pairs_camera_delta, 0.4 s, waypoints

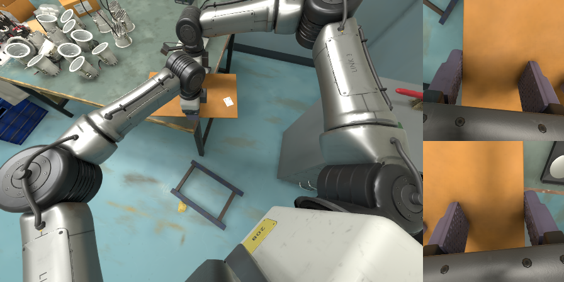R -58 -245 581, 0 44 90, 3 -90 44, 65. L -62 -118 532, 0 27 96, 3 -96 27, 65. Base. Camera 1345, 0 -36 -93

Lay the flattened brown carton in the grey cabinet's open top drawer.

R: position x=+1 y=+6 z=-3 rotation rx=-1.4 ry=-0.2 rz=-0.6 grip=-1 | L: position x=+2 y=-3 z=-1 rotation rx=+0.8 ry=-0.2 rz=-0.1 grip=-1 | base forward=+0 left=+0 turn_left=+0.0
